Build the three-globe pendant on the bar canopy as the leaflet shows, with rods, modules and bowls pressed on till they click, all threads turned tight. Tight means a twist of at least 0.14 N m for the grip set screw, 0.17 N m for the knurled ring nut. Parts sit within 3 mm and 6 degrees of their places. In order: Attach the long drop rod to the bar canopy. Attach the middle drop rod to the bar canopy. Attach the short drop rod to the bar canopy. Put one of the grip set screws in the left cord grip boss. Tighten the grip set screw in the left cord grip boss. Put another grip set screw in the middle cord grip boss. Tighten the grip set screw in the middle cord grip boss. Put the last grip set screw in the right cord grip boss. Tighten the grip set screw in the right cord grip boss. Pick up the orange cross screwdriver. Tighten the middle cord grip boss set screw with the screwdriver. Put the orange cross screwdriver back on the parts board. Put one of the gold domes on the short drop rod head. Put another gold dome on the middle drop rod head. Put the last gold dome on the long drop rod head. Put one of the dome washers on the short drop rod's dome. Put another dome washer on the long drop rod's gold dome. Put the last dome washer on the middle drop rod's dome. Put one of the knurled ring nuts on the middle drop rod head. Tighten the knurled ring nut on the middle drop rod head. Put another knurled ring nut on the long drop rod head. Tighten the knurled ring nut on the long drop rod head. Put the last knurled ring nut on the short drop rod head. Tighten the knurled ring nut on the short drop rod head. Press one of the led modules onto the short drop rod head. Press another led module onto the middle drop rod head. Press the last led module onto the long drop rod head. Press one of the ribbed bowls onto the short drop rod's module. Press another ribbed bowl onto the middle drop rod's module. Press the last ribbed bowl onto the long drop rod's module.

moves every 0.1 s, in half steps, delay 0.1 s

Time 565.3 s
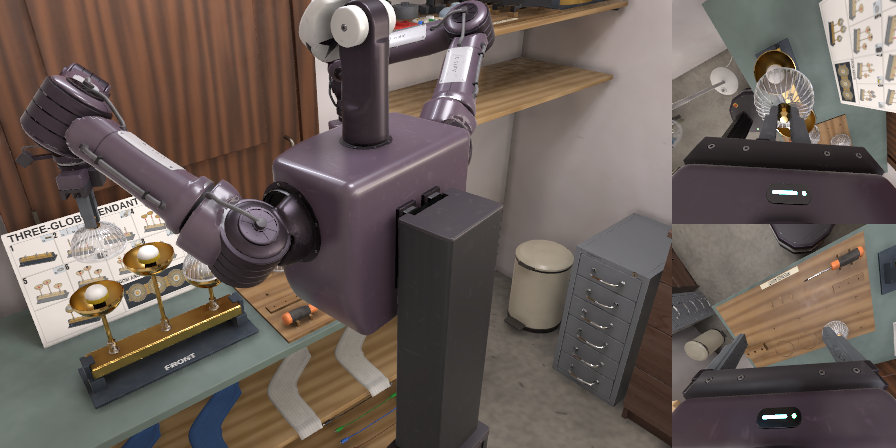C529 R507644581507600497405506471110e568555550 L369634499500600500488500599017e406557432

hold
hold
hold
hold
L495504482500498500500
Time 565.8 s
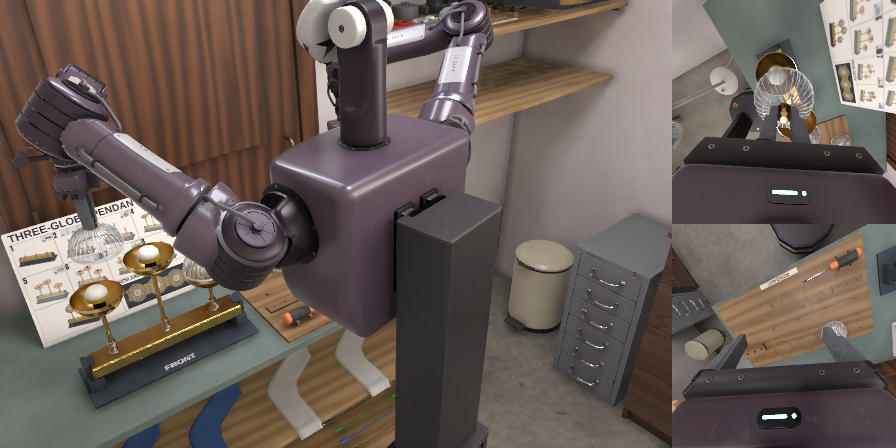C529 R507644580507600498405506471110e568555550 L369634498500600500488500599017e406557432

L488514467500496500500
L489536472
L494556483
L497560492
L502554499
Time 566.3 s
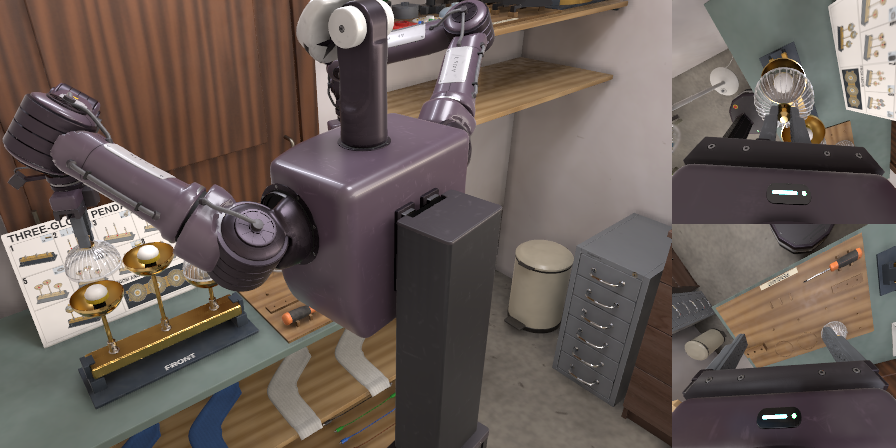C529 R507644580507600498405506471110e568555550 L367644493500600500486500599017e403560428

L504544499
L503534498
L502516496
hold
L502498496
